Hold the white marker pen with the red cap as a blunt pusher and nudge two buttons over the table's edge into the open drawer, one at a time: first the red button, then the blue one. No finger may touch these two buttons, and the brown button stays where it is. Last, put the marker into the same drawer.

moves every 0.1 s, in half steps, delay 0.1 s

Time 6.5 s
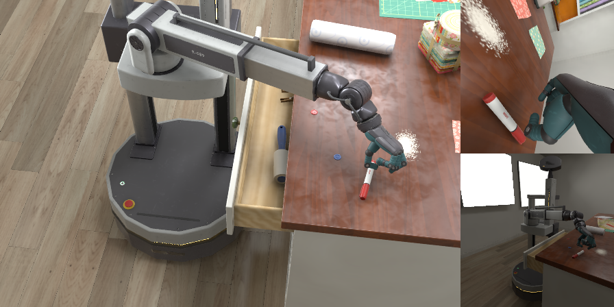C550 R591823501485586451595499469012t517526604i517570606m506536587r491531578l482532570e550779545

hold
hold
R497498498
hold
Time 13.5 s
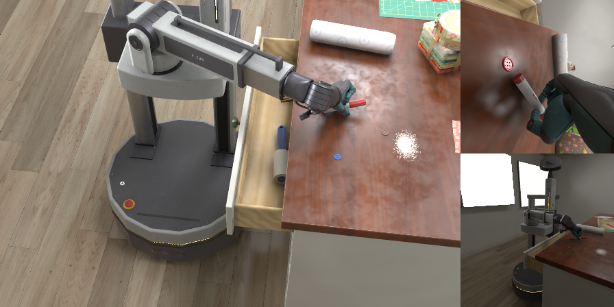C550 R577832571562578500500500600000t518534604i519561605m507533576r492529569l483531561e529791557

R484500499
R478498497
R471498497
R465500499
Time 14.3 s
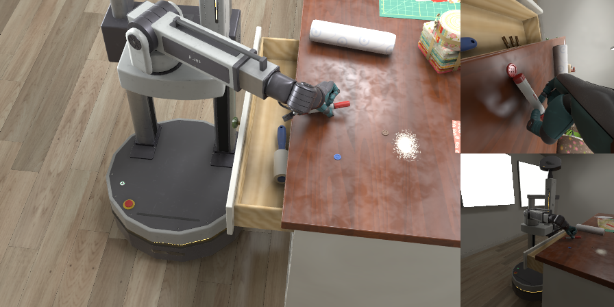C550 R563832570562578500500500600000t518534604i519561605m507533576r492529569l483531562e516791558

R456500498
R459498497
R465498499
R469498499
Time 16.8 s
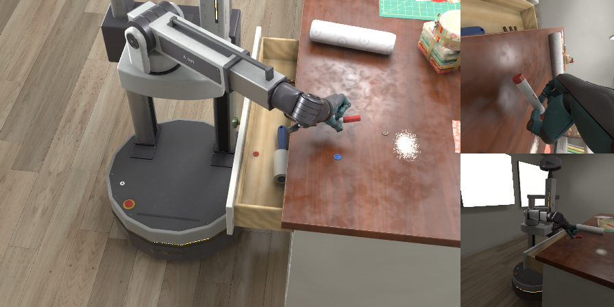C550 R572824547562579495509499600000t518534604i519561605m507533576r492529569l483531561e523784539

R559502424499510497500t500504497i501493496r500500496l500500497
R554504433498508499500t500505497m500500497r500500496
R547508440498506499500m500500498
R537514450m500500498r500500498
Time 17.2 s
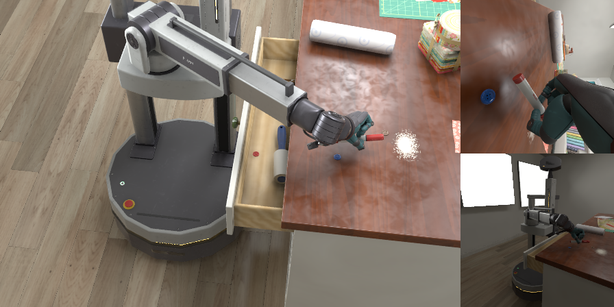C550 R585825530562578491516500599000t518534604i519561604m507533572r492529565l482531558e535785525

R528516461500504500500l501500500
R515510477t500503498i501494497
Rt500501499i501496498
Rt500500499m500500503r499500500l501500502
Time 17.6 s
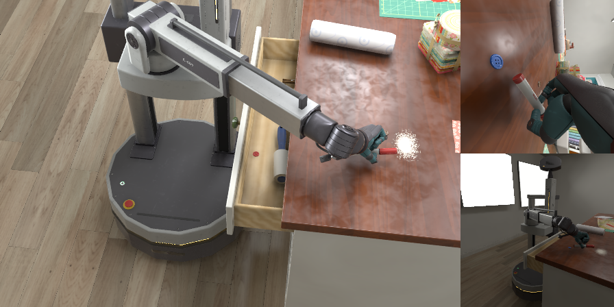C550 R592828522561578489518500598000t518534604i519561604m507533570r492529564l483531557e542787517

Rm500500504r499500502l501500504
Rm500501505
Rr500500502
hold
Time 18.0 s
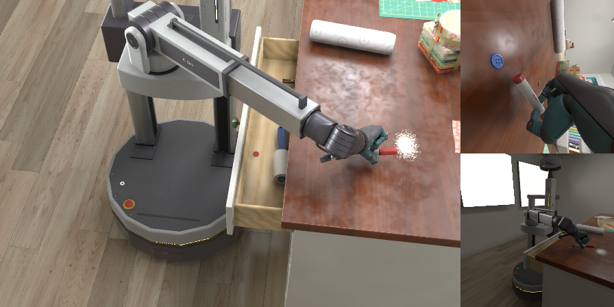C550 R592828522561578489518500598000t518533604i519561604m507533575r492529567l483530560e541787517

hold
R498498499
hold
Rm500500501l501501502
R498500499
R496504499
R493508500501498498500
R491512499
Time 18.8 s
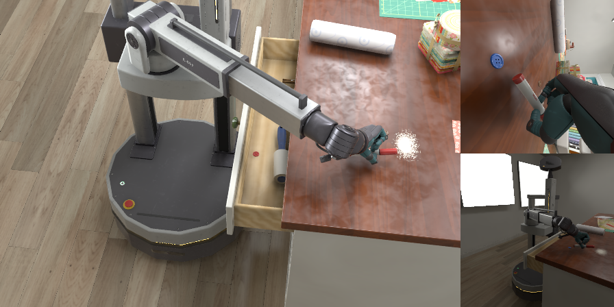C550 R592829522561578489518500598000t518533604i519561604m507533576r492529569l483531561e541787517

R489514498499498497500
R488512500
R487508501
R486504500
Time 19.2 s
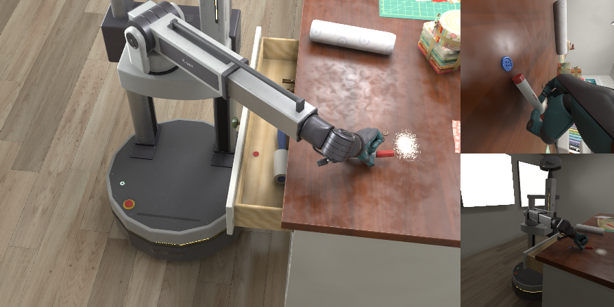C550 R590832523563577490517500599000t518533604i519561604m507533576r492529569l483531561e539791518

R481500500
R476500501
R470500502
R465500503
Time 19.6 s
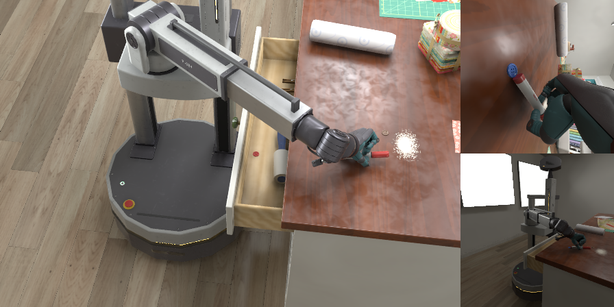C550 R585832523563577490517500599000t518533604i519561604m507533576r492529569l483531561e534791518

R461498505
R456498505
R453500505
R455500506
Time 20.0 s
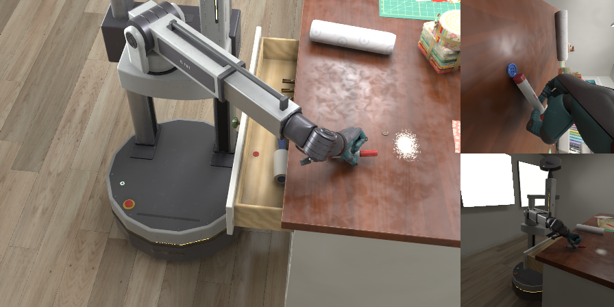C550 R578832524563577489517500599000t518533604i519561604m507533576r492529569l483531561e528791520

R453500505
R455500504
R455500504
R456500505
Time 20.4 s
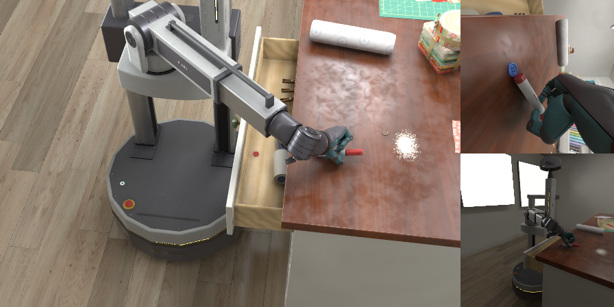C550 R567832526563577489517500599000t518533604i519561604m507533576r492529569l483531561e517791523

R453498505
R453498505
R456500505
R457500503
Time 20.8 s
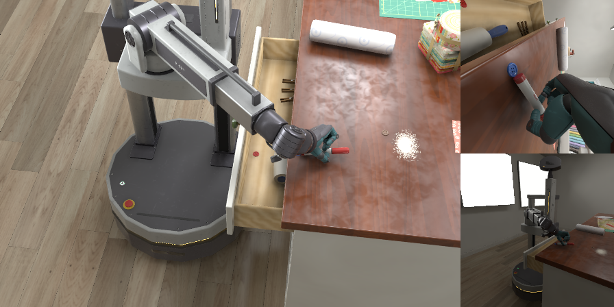C550 R558832527563577490517500599000t518533604i519561604m507533576r492529569l483531561e510791524

R460500502
R466500504
R469500504
R477500502
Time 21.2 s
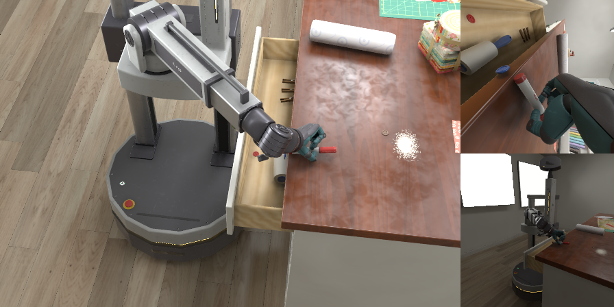C550 R549832529563577490517499599000t518533604i519561604m507533576r492529569l483531561e501792526

hold
hold
R498498499
hold
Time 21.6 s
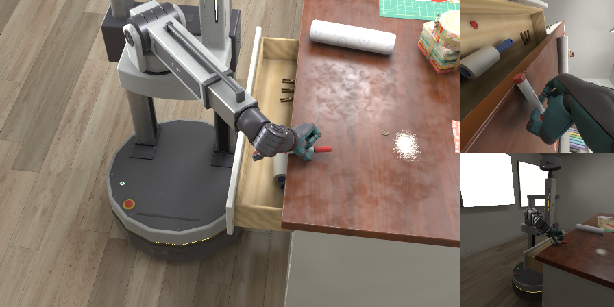C550 R548832529563577490517499599000t518533604i519561604m507533576r492529569l483531561e500792527

hold
hold
R504494479502510504500
R508486459504520508500
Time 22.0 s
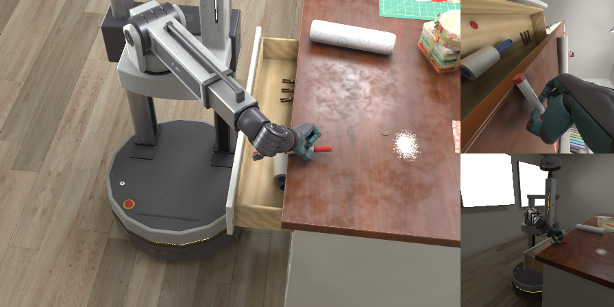C550 R547832529563577490517499599000t518533604i519561604m507533576r492529569l483531561e500791527

R504482450507532512500
R499482451507540514500
R485484457508546517500t499502499
R470488466510548518500i500495498m500500499r500500498l501500500
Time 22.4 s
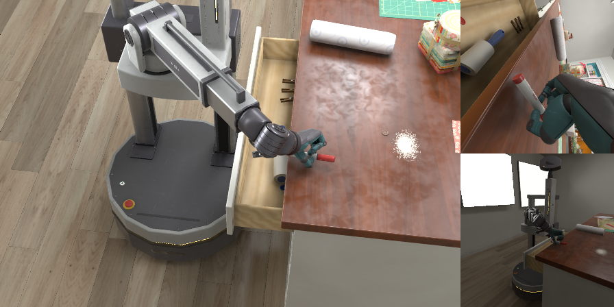C550 R548829518550584479543497590000t518533604i519561604m507533576r492529569l483531561e500786523

R461492479510548518500t500503498m500499498r500500497l501500499
R458496491510546518500t500501499i500496498
R456498498508546517500i501496498r499500498l501500500
R457498500508548517500t500501499
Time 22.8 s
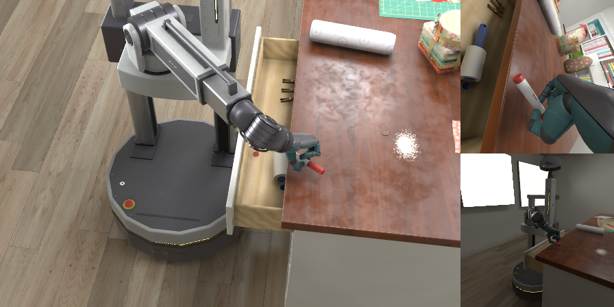C550 R539828514528592471573500569000t518534604i518561605m507533575r492529567l483531560e493782529

R458500501510548518500m500501501r499500500l501500502
R457500503510548518500t500502498i501495497r500500499l501500501
R457500503510546518500t500503498i501494497m500500499r500500498l501500500
R456502502508546520500m500500497r500500497l501500498
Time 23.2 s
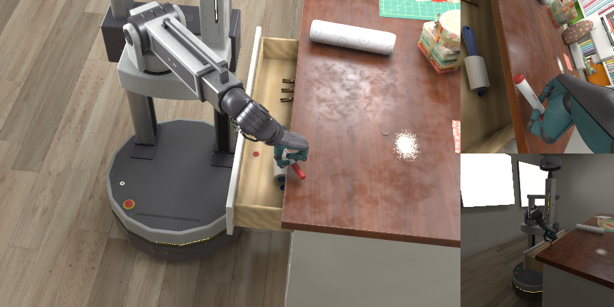C550 R530828514507596471590506542000t518534604i519561604m507533575r492529568l483531560e490780534

R456502502508546520500t500504498i501493496m500499496r500500496
R453502503510546518500t500505498l500500498
R453504503511544517500m500500498r500500497
R453506503509540515500
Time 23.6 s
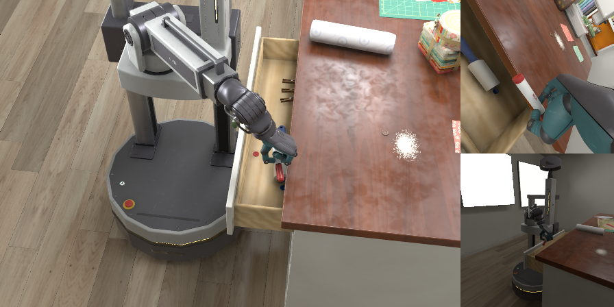C550 R518829516482597482598519505000t518534604i519561604m507532571r492529565l483531557e487778541

R456510502506530513500m500500499
R458512501503520509500
R476508501t500504498i501494497
R491504499t500501498i501496498l501500501
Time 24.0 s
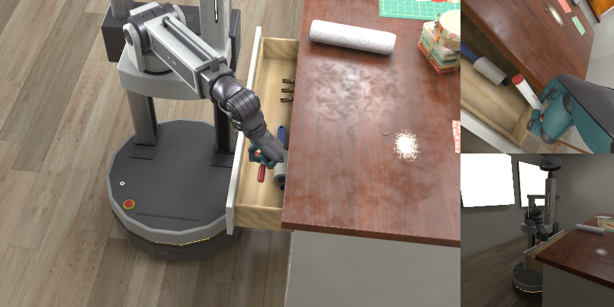C550 R509831517471595490595528486000t517534604i519561604m507533570r492529564l482531557e483779543

Rm500500503r499501501l501500502
Rt500501499m500500504r499501502l501500504
R498504499m500501504r499500502
R499528504501500506500m500501503r500500502l501501503
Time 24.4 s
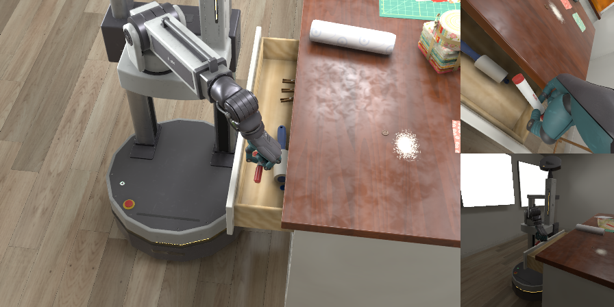C550 R509832517471595490595528486000t518533604i519561604m507532573r492530566l483530559e483779543

R501556510501500513500
R501572506502498511500
R499578502t500502498r500500499
R498582499500500500500t500503498i501495498m500500499r500500497l501500499
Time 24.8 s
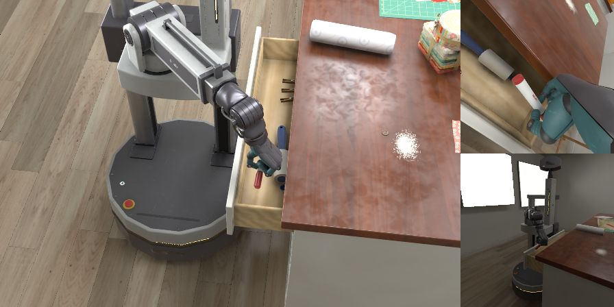C550 R509842518465593491593534487000t518533604i519561604m507533575r492530568l483531561e487787543

R498582499t500504498i501494497m500499497r500500496l501500498
R498580499m500499496l501500498
R498576499t500505497i501493496r499500497l501500498
R498568499m500500498
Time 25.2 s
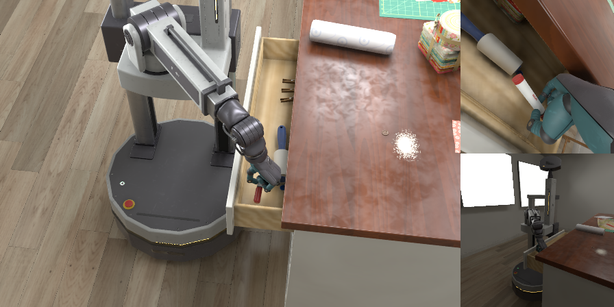C550 R509863518464593491593535487000t518534604i519561604m507532572r492529565l483531558e487805543

R498560499m500500498
R498550499r500500498
R498542499
R498534499
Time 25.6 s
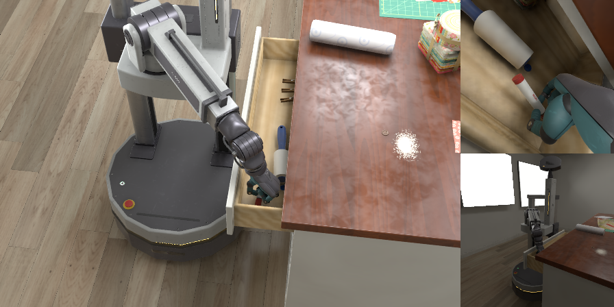C550 R509876519464593491593534487000t517534604i519561604m507532570r492529564l483531557e487815543

R498526499t500503498i501494497
R498514499t500501499i501496498m500500501
Rt500500499m500500503r499500500l501500503
Rt499501499m500500504r499500502
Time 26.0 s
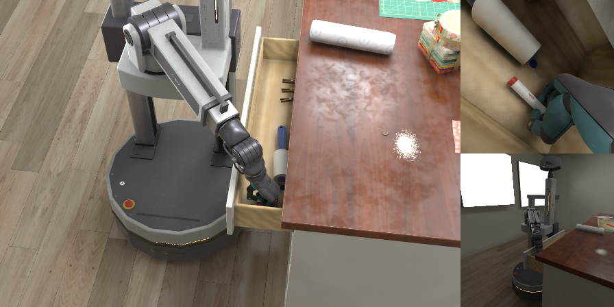C550 R509881519464593491593534487000t518534604i519561604m507532570r492529564l483531557e487818543

Ri500496498l501500504
Rm500501503r500500501
Rr500500501
Rl501500502
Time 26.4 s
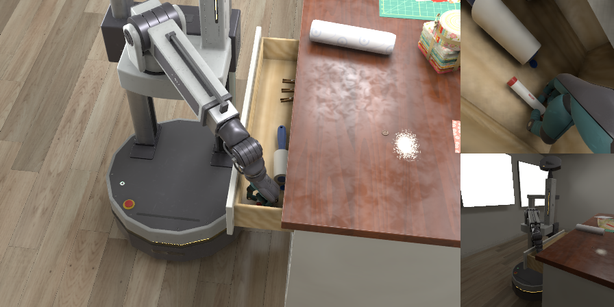C550 R509881519465593491593534487000t518533604i519561604m507533575r492529567l483531560e487818543

R499502497
hold
Rm499500501
Rt500502498m499500500
Rt500503498i501495498m500500498r500500497l501501499
Rt500502499i501498499m500500499r500500499
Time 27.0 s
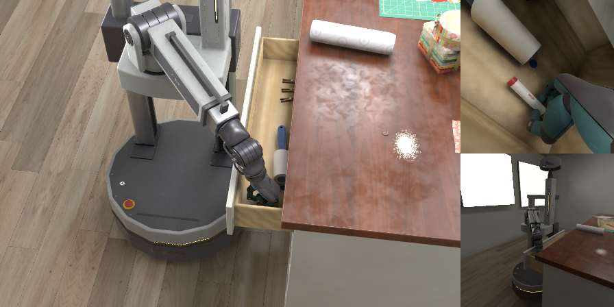C550 R509881519465593491593534487000t518534604i519560604m507533575r492529568l483530561e487818543

Rt499500500i500501500m500500501r500500501l500500501
Rt500499500m500500501r500500501l500499501
Rt500499500
Rt500499500i500501501
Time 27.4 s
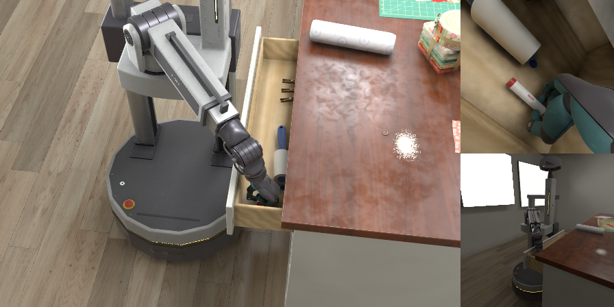C550 R509881518465593491593534487000t518532605i519561604m507533575r492529569l483530561e487818543

Rt500498500i500502501
Rt500495501i499507502m500500501l500500501
Rt499493500i498509502m500500505r499500503l500501505
Rt499495499i497510502m500502507r499500505
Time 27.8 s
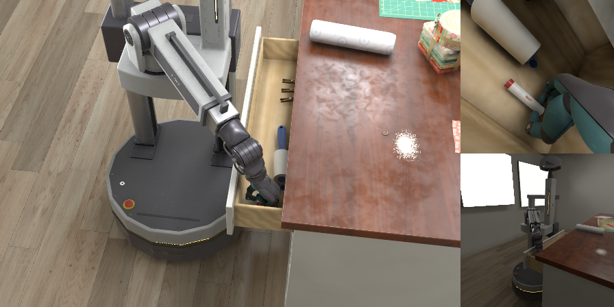C550 R509881518465593491593534487004t518528605i519562603m507533576r492529569l482530561e487818543

Rt500499499i498510503m500502507r499500505l500501505
R498502499t500502499i498510503m499502506r500501503l501500504
Rm499501503r500501503l500501504
R498490499t500501500i498510504m500501503
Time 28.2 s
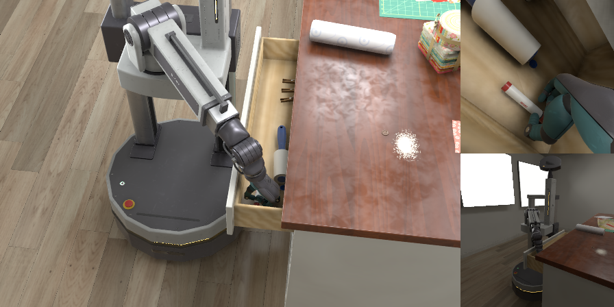C550 R509880519465593491593534487009t517527604i518567603m506535585r492530576l482531568e487818543

R498464499m500501502r500501502l500501502
R498436499l500501502
R498414499i500496499
R498402499i501494498
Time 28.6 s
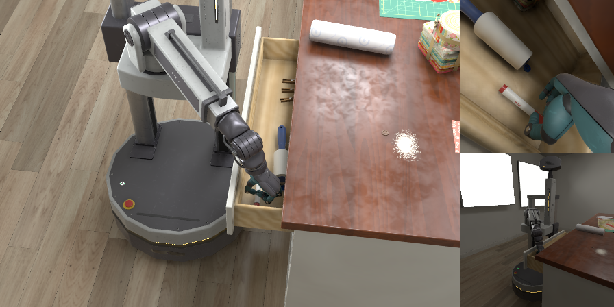C550 R509870519465593491593534487014t517527604i516576607m506536587r492531578l482532570e487812543

R498396499i501494498
R497394498t499495500i500502499
R497394498t499492502i499507500
R498396499t498488503i498510503
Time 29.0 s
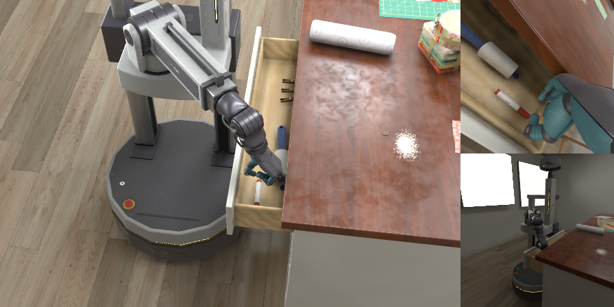C550 R509845519465593491593534487017t517523605i517574605m506536587r492531578l482532570e487789544

R498392499t498489506i498509506
R497394498i499507505
R497400498
R498408499i500501501
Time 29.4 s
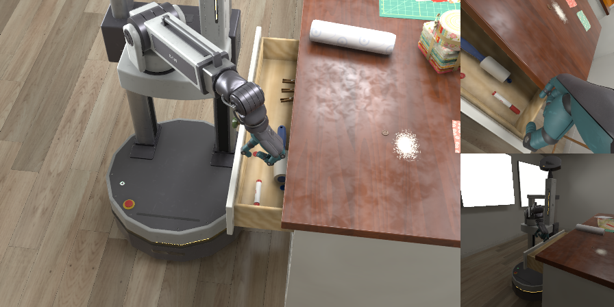C550 R509822519465593491593534487033t515512610i515583611m506536587r492531578l482532570e487771543

R498418499
R497442498
R497474498
hold
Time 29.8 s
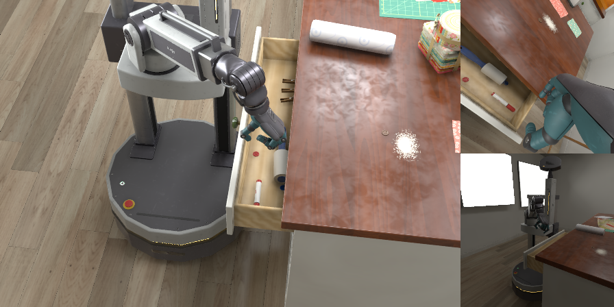C550 R509809519465593491593534487033t515512611i515583611m506536587r492531578l482532570e487760543

R499500497
hold
hold
hold
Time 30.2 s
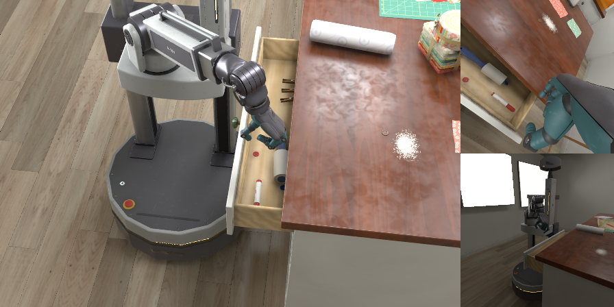C550 R509810518464593491593534487033t515512611i515583611m506536587r492531578l482532570e487760542

hold
hold
hold
hold
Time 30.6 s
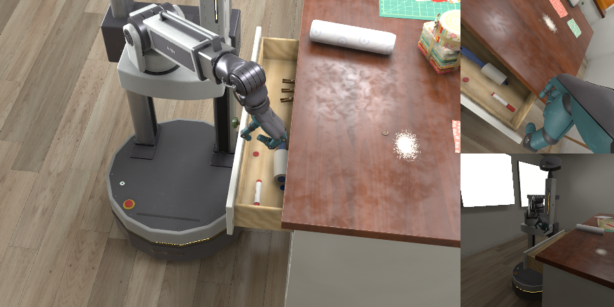C550 R509810518464593491593534487033t515512611i515583611m506536587r492531578l482532570e487760542

hold
hold
hold
hold
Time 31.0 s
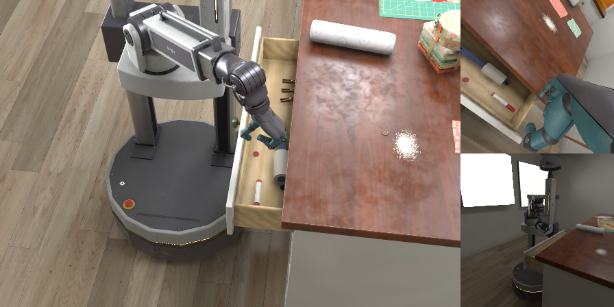C550 R509810518464593491593534487033t515512611i515583611m506536587r492531578l482532570e487760542

done
